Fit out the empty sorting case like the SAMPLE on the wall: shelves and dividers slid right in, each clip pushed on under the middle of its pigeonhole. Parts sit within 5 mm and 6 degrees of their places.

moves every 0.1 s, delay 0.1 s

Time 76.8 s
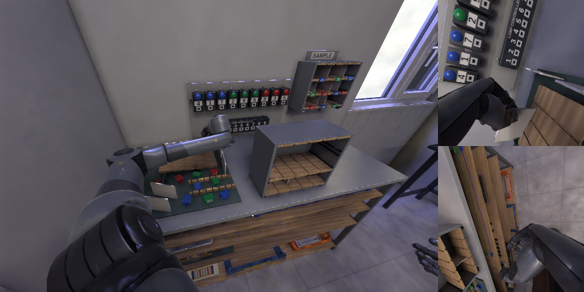C533 R638608294418507557515599508040t517519624i526575625m506575625r485575621e619556194 L483602415445583512491508401000t516461623i524446625m506447624r487458556e432571334 E545533

L529504446498511501500
L529503446498511501500e497503497
L530504445497511500500e500504499
L530504446497511500500
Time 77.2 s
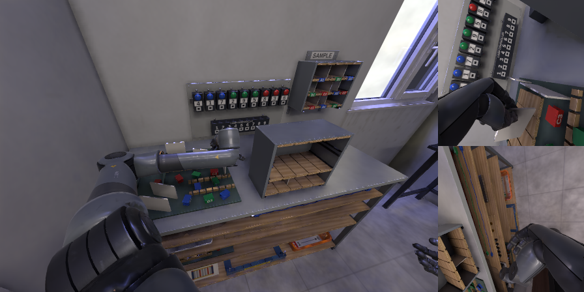C533 R638608294418507557515599508040t517519624i526575625m506575625r485575621e619556193 L495604391447583521473507404000t516461623i524446625m506447624r487458556e427573331 E545533

L531505446497512500500
L531504448498512500500
L533505448498512500500
L536505449497513500500
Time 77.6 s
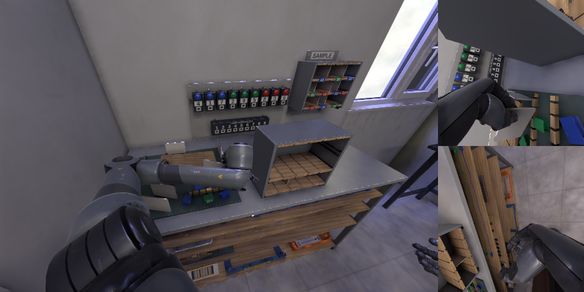C533 R638608294418507557515599508040t517519624i526575625m506575625r485575621e619556193 L509605368452583528456504410000t516461623i524446625m506447624r487458556e431577332 E545533

L538504452497513500500e533517509
L539504453498514501500e538515509
L541504456498514501500e542507511
L545504458498515500500e545499512
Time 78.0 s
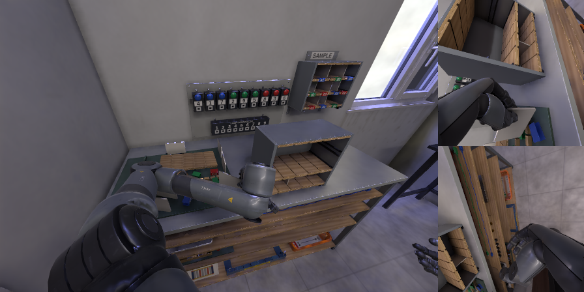C533 R638608294418507557515599508040t517519624i526575625m506575625r485575621e619556193 L525607347457584535439502421000t516461623i524446625m506447624r487458556e445585335 E545533

L547504463498515500500i499511495m500508496r500499500e546501508
L551504467497516500500e548506502
L554504474497516499500e545505499
L556503480498516499500
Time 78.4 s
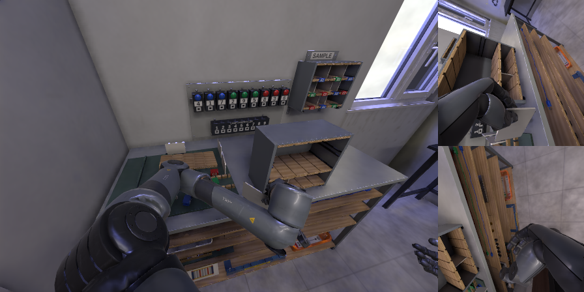C533 R638608294418508557515599508040t517519624i526575625m506575625r485575621e619556193 L546609331466584541422499437000t516461623i524446625m506446624r486457556e466586339 E545533

L558503488499516499500
L559503494499517499500
L560503498499517499500
L560502500499516498500
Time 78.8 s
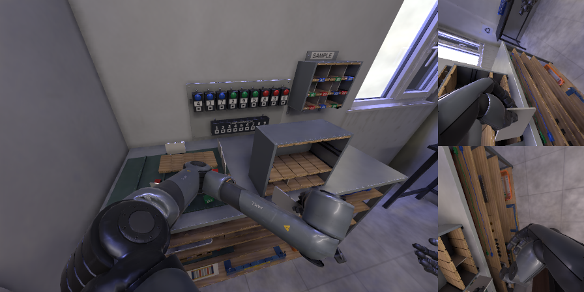C533 R638608294418507557515599508040t517519624i526575625m506575625r485575621e619556193 L571610324477585547409498458000t516461623i524446625m506446624r486457556e484586337 E545533

L559502503498516498500
L556503508498516499500e524489495
L538502519499511499500e512489499
L516500526500506498500
